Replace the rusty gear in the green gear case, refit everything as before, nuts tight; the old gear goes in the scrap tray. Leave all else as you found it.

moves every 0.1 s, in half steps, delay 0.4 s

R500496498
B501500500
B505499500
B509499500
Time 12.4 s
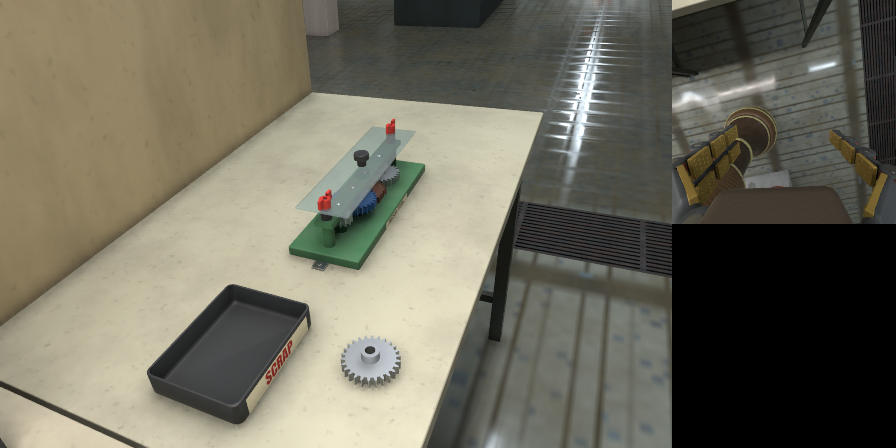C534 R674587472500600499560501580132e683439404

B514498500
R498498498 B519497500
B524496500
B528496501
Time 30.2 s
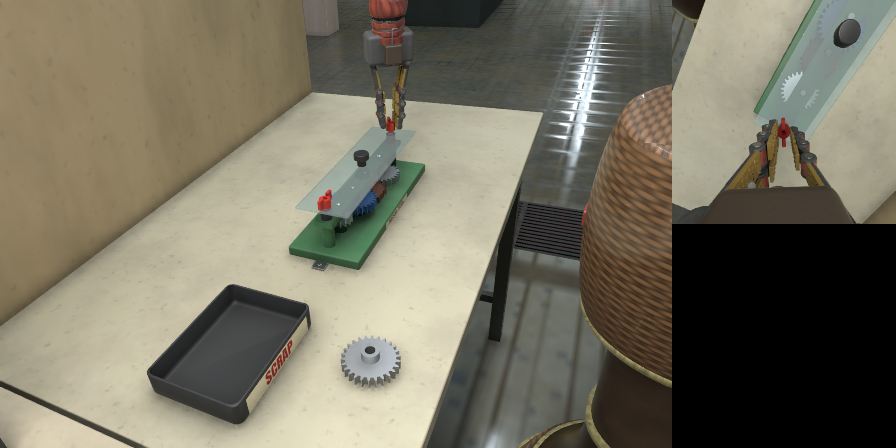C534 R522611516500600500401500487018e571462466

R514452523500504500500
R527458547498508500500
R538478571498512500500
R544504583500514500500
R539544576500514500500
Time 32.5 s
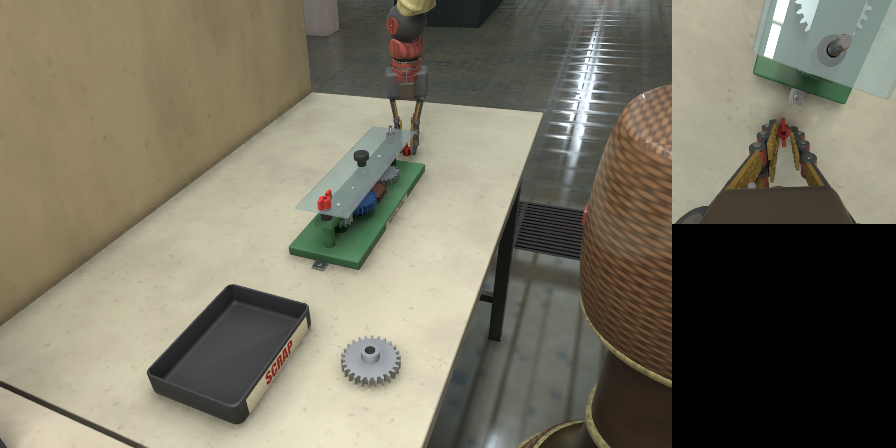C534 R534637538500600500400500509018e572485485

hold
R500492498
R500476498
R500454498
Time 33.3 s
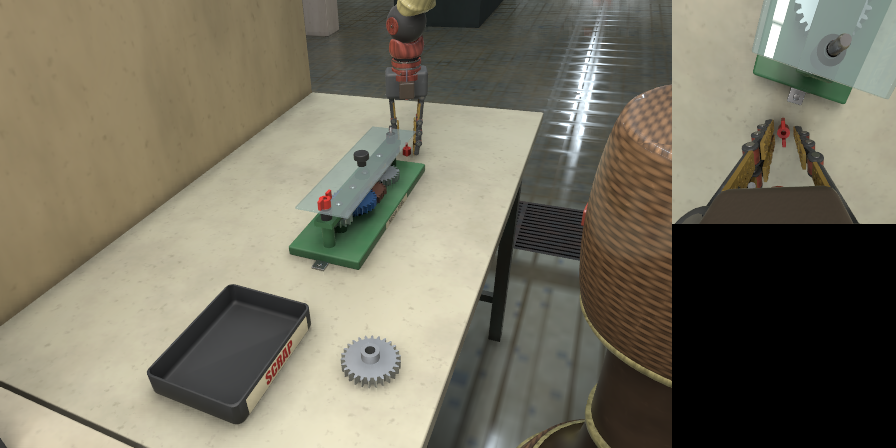C534 R534637538500600500400500509031e572484485

R474402450498510500500
R465416433500512500500
R456436415500512498500
R450456406498510500500
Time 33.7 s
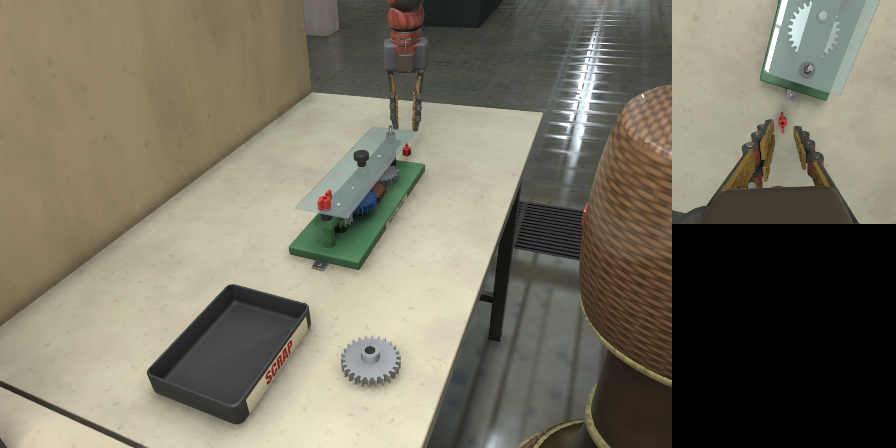C534 R533619536500600500401500512031e575471479

R448476399498510500500
R446488399498512500500
R448496397498512500500
R448498399498510502500
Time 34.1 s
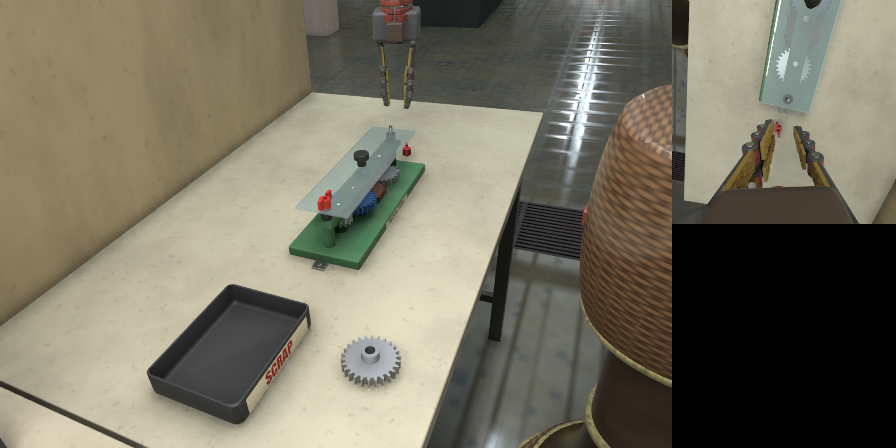C534 R526602524500600501402499519031e576458467

R448498399500510502500
R448496399500512502500
R448496399498512500500
R449496402498510500500
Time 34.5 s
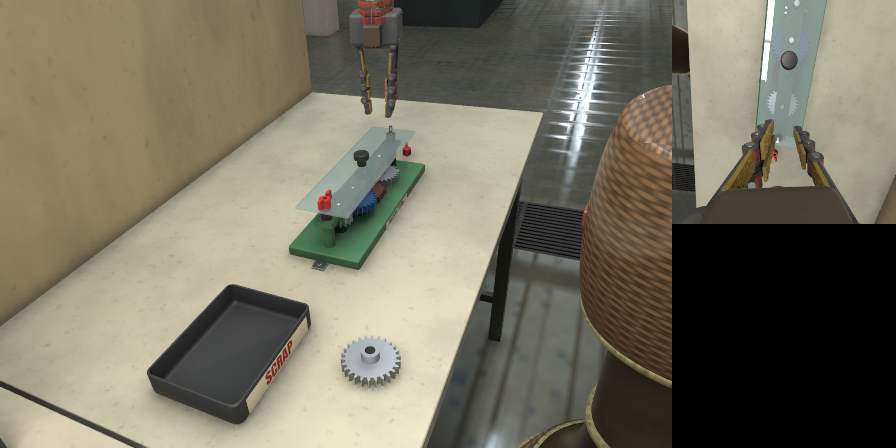C534 R516599506500600500403500526031e571454456

R449498402498510502500
R449498400498510502500
R449496400498512502500
R449496402498512502500
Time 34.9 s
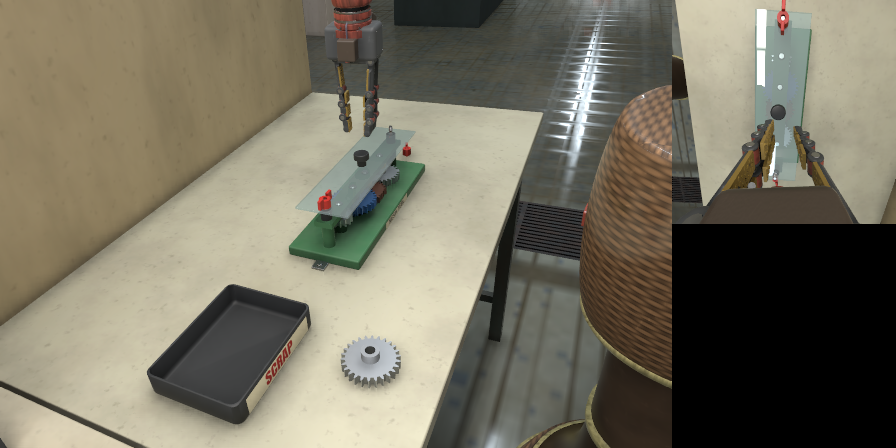C534 R504599483500600501406500535031e565453445

R449498402498510502500
R451502404498510502500
R456510415500508502500
R465520431
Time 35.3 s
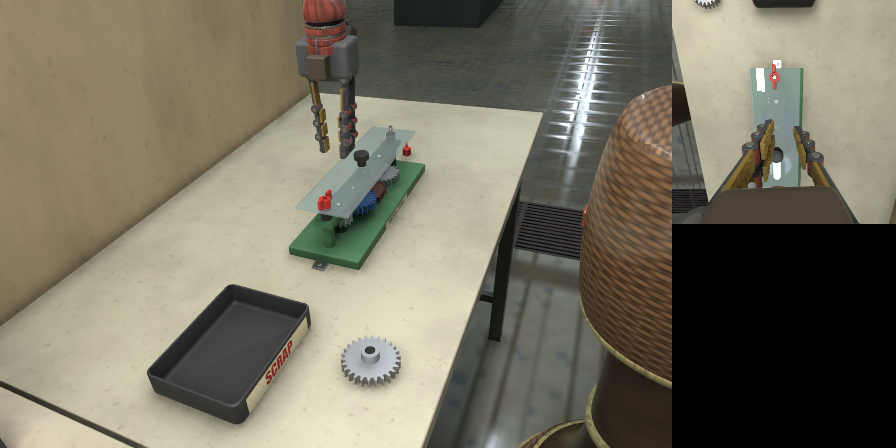C534 R493599463501600501409500542031e560453435

R480524461
R495524485
R502516500498502502500
R504508503
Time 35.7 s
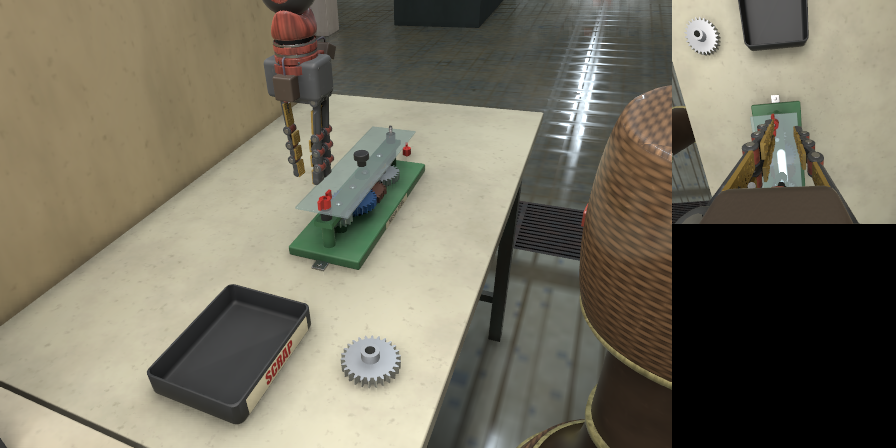C534 R482600444500600501412500548031e554456425

hold
hold
hold
R502496498500500500469
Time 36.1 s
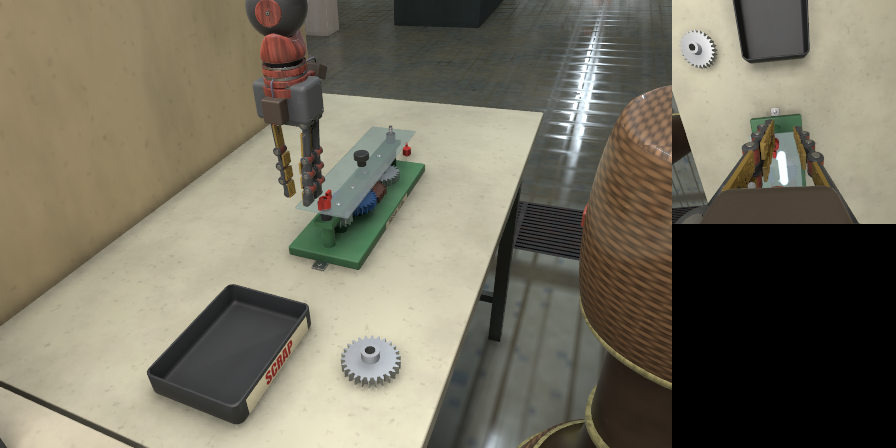C534 R479606438500600500413500549031e550459423

hold
R504496501
hold
hold
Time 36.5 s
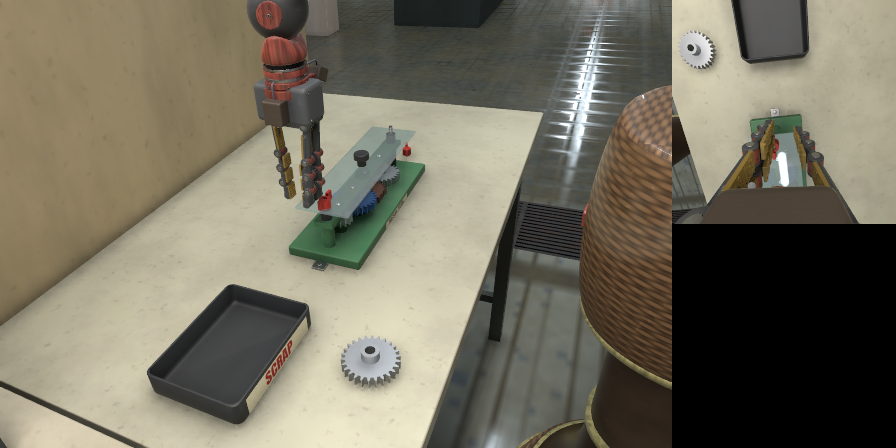C534 R479606438500600500413500549031e550460423

hold
hold
hold
hold
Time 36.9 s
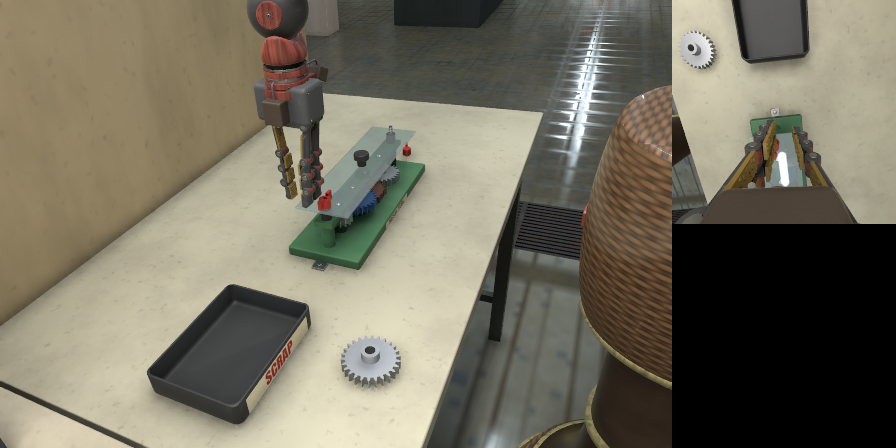C534 R479606438500600500413500549023e550460423

hold
R501506504
R500520510
R500530510
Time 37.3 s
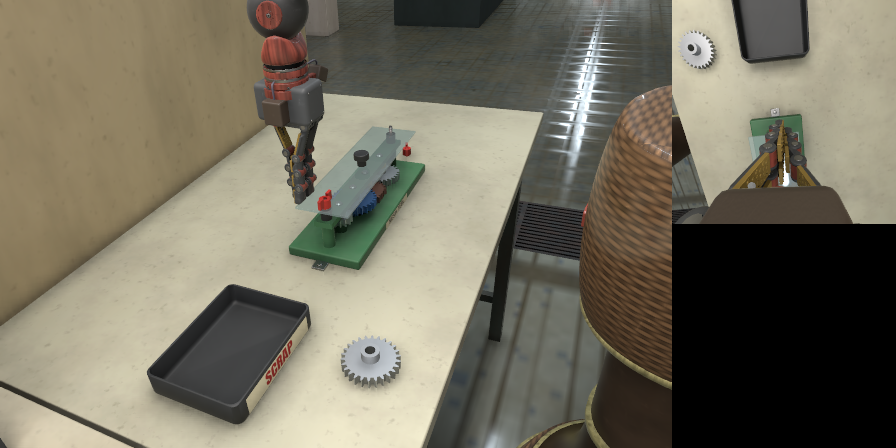C534 R479606438500600500413500549000e550460423

R501528506
R518518492500496500500
R542506476500494500500
R564496477500492502500
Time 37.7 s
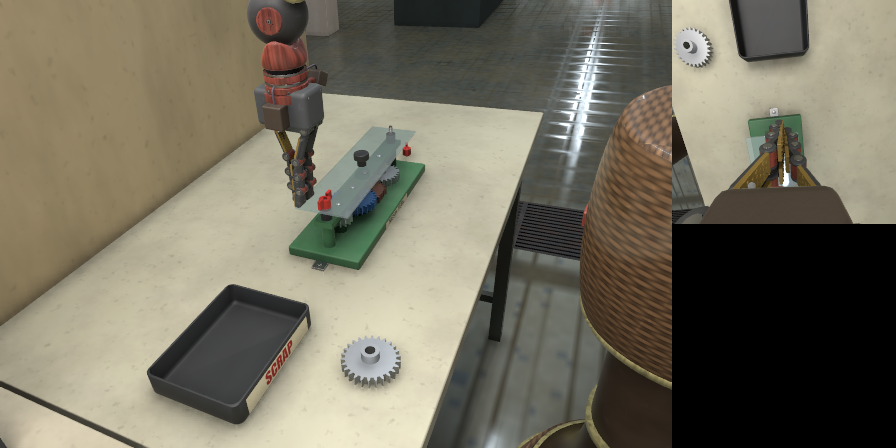C534 R479609440500600500413500549000e549461424

R578496496500492500500
R572496525500492500500
R554496554500492500500
R524498570500492500500
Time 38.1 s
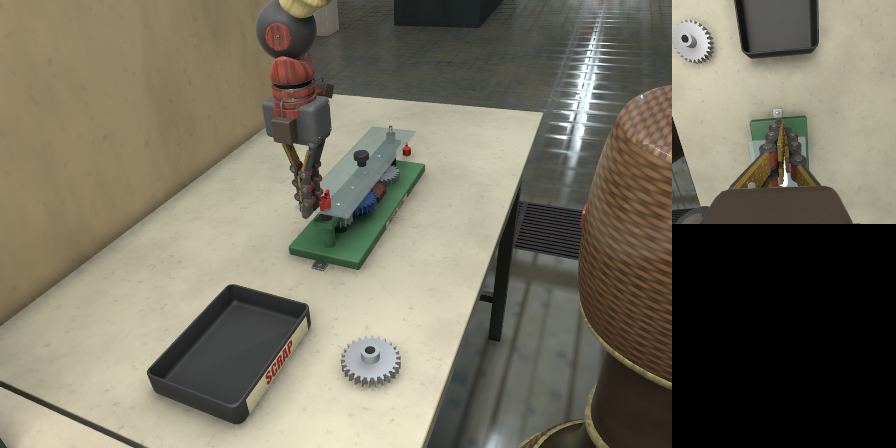C534 R483613437500600500412500547000e548463424

R497500575500492498500
R467498562500490498500
R444496542502490500500
R443496509502492500500
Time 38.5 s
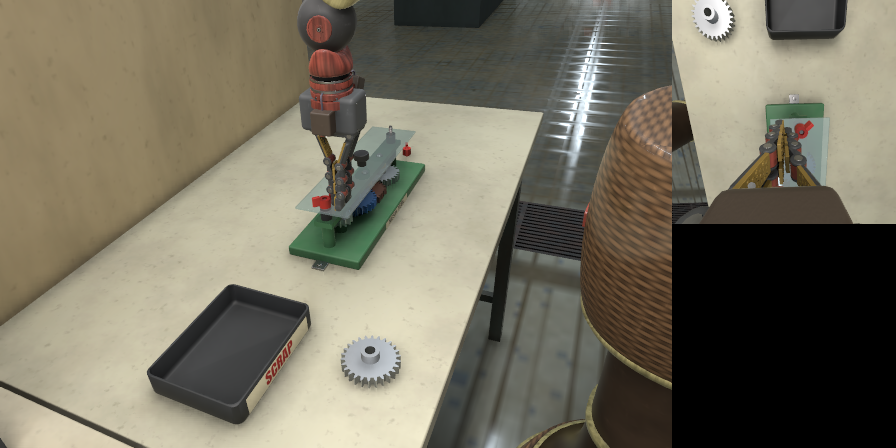C534 R496613443499600500409500542000e554458426

R454494478502492500500
R473496453500492500500
R481494443500492502500
R486494440500492502500
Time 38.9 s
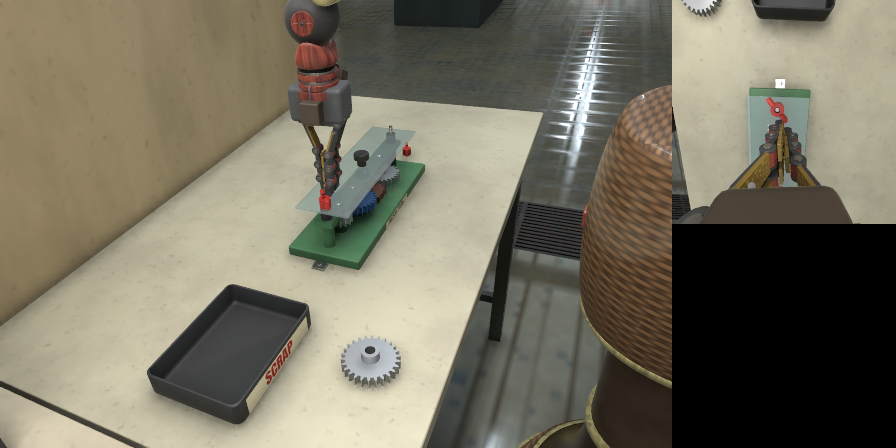C534 R488613454500600500407500535000e552462433

R492496441500492502500
R513498450500492500500
R542498464500492500500
R568496488500492500500
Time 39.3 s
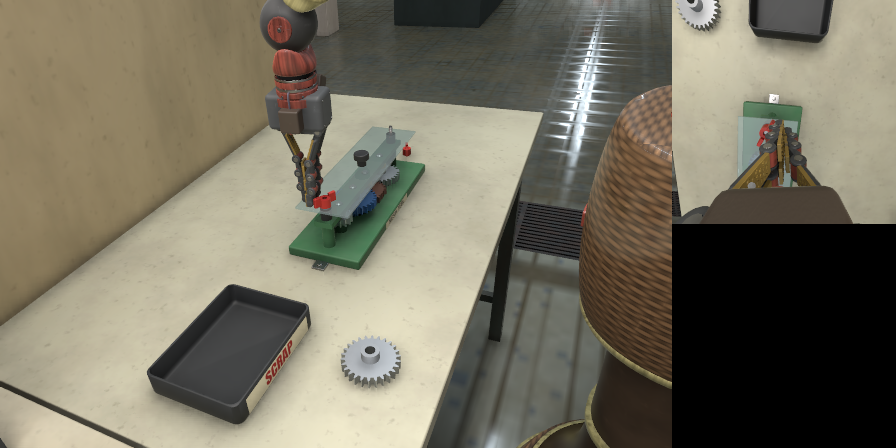C534 R481613445500600500405500530000e548464428

R576496516500490502500
R565496542498492500500
R539498565498492500500
R505498573500492498500
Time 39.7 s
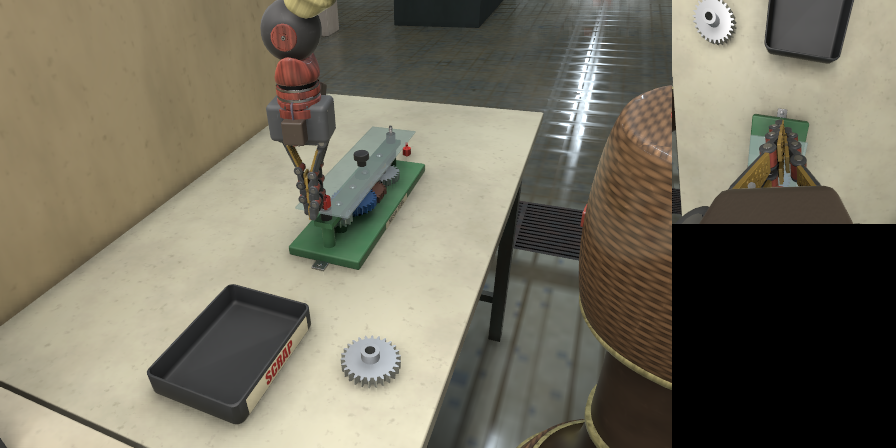C534 R483613436500600501403500525000e549462423

R477498569500492498500
R452496551500492500500
R437496528502492500500
R442496496502490500500
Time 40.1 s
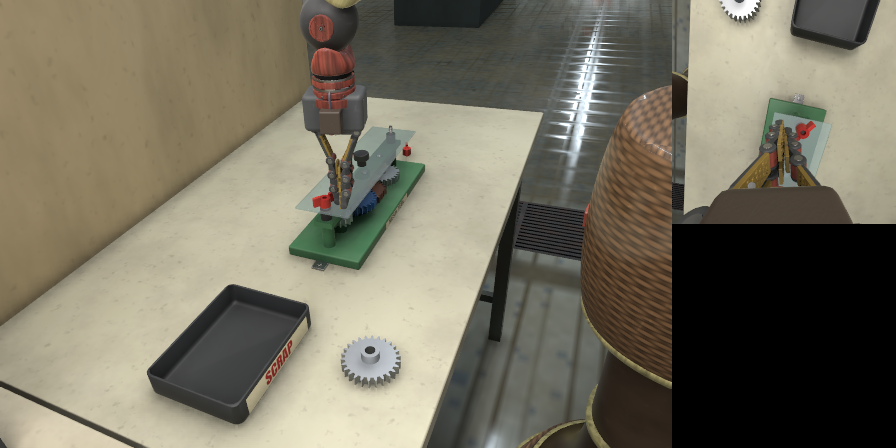C534 R496613445500600500402500518000e555458427

R460494467502490502500
R485496446500492502500
R496494440500492502500
R501494439500492502500
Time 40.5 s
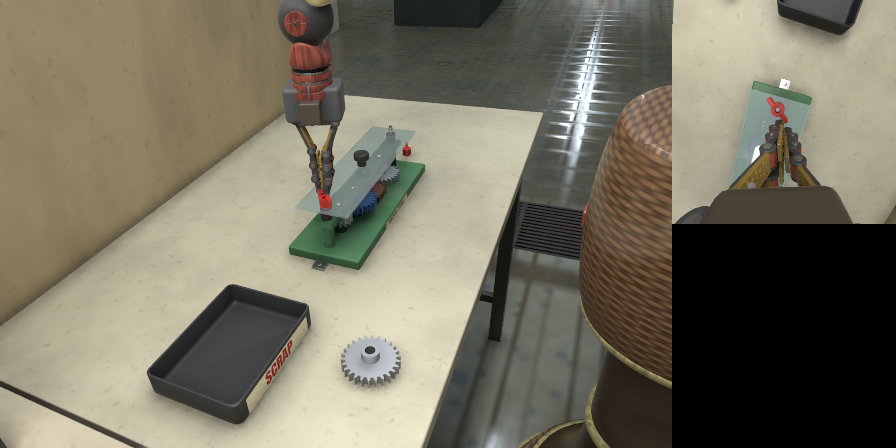C534 R486613454501600500401501512000e551462432

R506496440500492500500
R524498452500492500500
R550498474500492500500
R569498502498492500500
